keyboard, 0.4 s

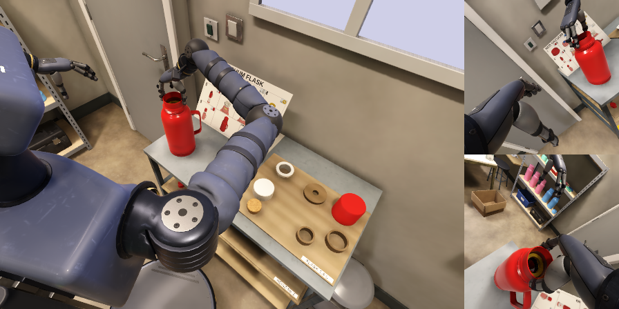R -195 551 706, 0 100 0, -93 0 36, 69, tips 14 7 124, 23 92 128, 7 90 125, -10 42 56, -22 41 51. L -531 525 729, 19 97 18, -72 26 -65, 96, tips 15 12 123, 21 -106 124, 4 -106 125, -13 -107 122, -28 -104 102. Camera 817, 2 78 63, 100 -3 0

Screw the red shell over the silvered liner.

R> a1 f2 s1 e41 x14 thumb 0 -1 1 middle 1 0 1
